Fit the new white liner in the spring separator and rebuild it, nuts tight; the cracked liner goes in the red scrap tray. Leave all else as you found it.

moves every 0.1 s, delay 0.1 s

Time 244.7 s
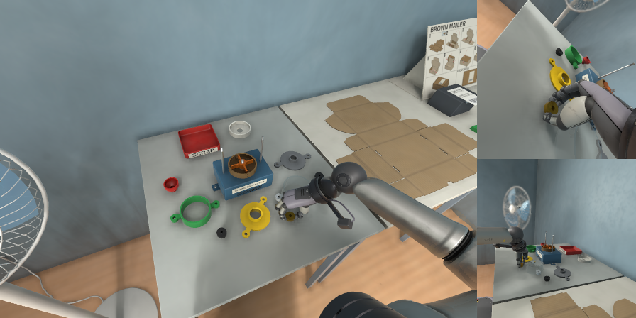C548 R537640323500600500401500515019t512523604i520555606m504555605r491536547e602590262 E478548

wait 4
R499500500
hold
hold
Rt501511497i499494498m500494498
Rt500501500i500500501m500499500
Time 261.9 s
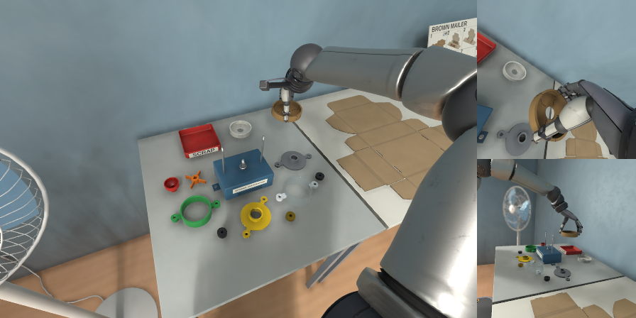C548 R534594383500600500504500600079t512492604i518582605m503585605r489582602e568533294 E478548

B498493553
B498491563
B498490569
B498490572
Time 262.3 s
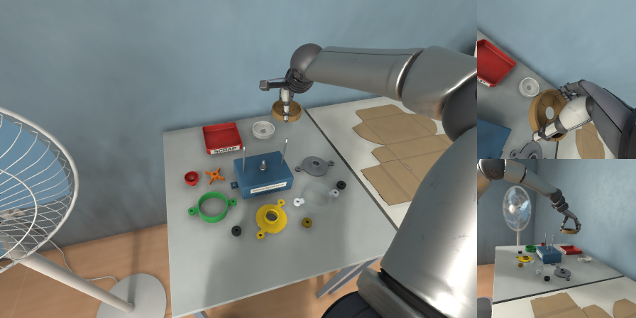C548 R534594383500600500504500600079t512492604i518582605m503585605r489582602e568533294 E478548

B498491569
B498492563
Rt499524503m501491501r501495501 B498493552
B499495539
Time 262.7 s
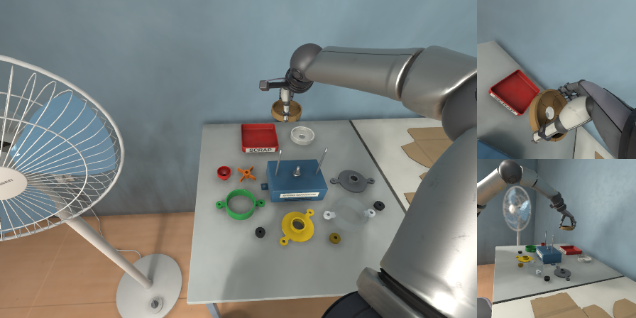C548 R534594383500600500504500600079t512492604i518582605m503585605r489582602e567533295 E478548

B499497523
hold
hold
hold
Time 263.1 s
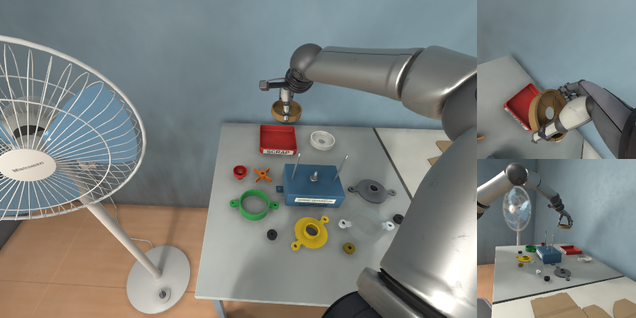C548 R534594382500600500504500600079t512492604i518582605m504585605r490582602e568533294 E478548

hold
hold
R500512507
R500526516500501500500
R501545528
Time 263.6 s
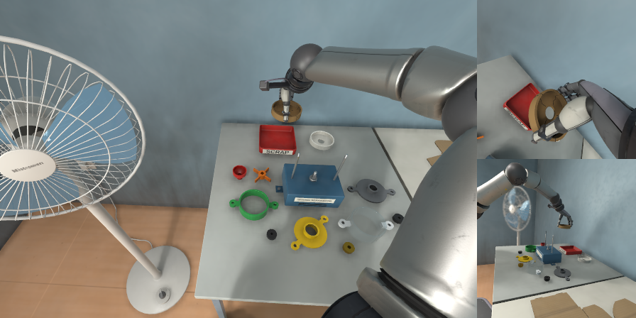C548 R534594383500600500504500600079t512492604i518582605m504585605r490582602e568534295 E478548

R501558536500502500500
R502567538
R502569536501502500500e474548534
R501562526
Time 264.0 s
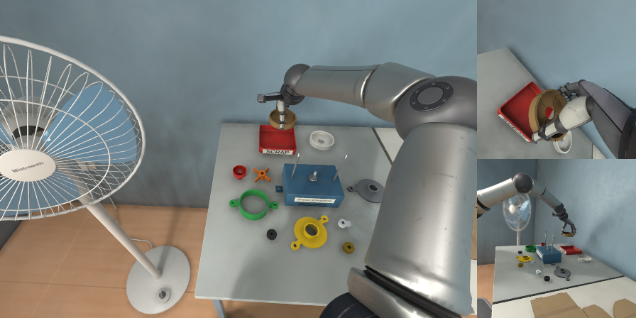C548 R534611393500600499506501600079t512492604i518582605m504585605r490582602e561542304 E478548

R501551516
R500532507
hold
Rt499523503
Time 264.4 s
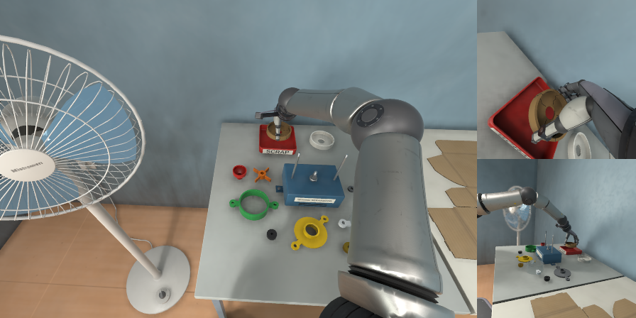C548 R535629400500600499507501600079t512492604i518582605m504585605r490582602e555554311 E478548

hold
R500499499
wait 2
R499509499500501500500
R499518499
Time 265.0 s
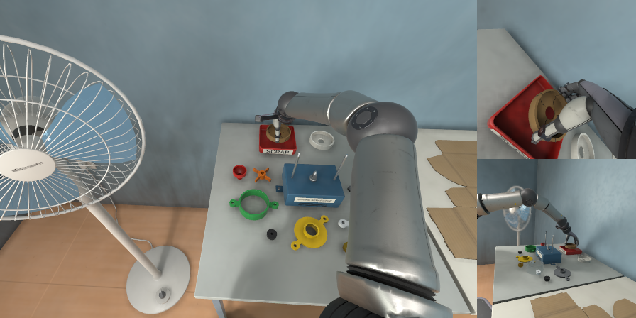C548 R535630400500600500507500600079t512491604i518582605m504585605r490582602e554555312 E478548

R499524499
R499522499
R499514499
R499506499
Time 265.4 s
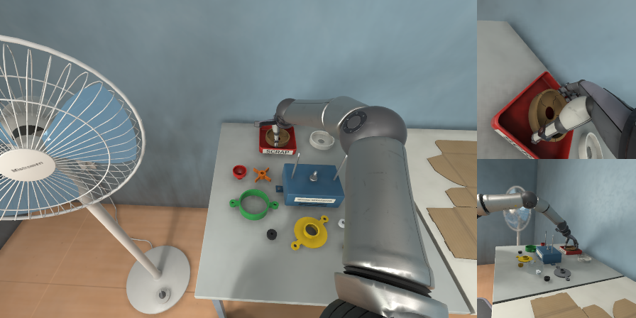C548 R535637400500600500508500600079t512491604i518582605m504585605r490582602e553558313 E478548

Rt500523503m500491500
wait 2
Rt500511502i499494501m500496500r500498500
Rt499500500i500501500m501500500r500501500
Rt500499500i500502500m500502500r500502500
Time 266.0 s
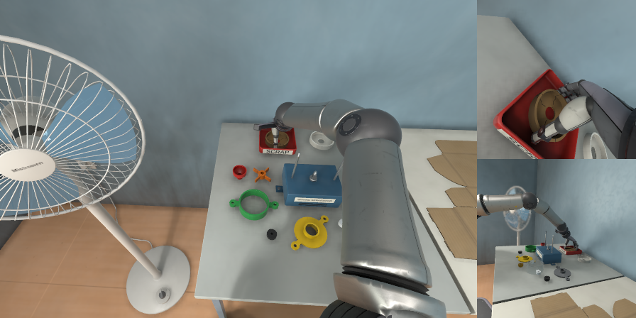C548 R535639400500600500508500600080t512491603i518582605m503585605r490582602e552559313 E478548

Rt500498499i500503500m500503500r500503500
Rt500498499i500503500m500504500r500504500
Rt500496498i500507498m500506499r500508499
Rt500498499m500504499
